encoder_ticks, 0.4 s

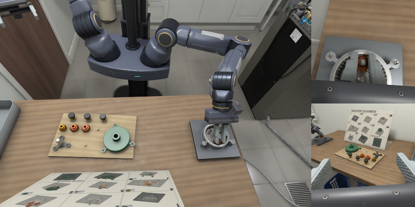R joints -10 -36 -69 113 37 86 66, 229 -391 1133, 74 66 -12, 67 -75 4, 110. L joints 79 70 98 103 68 -68 38, 547 442 924, 64 14 -75, 21 -98 0, 17. Torso joints 479. Base. Camera 842 196 1543, -57 -2 -82, -10 99 5
1935,1636,1266,3331,2469,3023,2800,110,2942,2845,3160,3215,2826,1275,2482,17,479,0,0,2048

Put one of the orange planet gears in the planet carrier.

1935,1636,1266,3332,2469,3022,2800,110,2942,2845,3160,3216,2826,1275,2483,32,479,0,0,2048
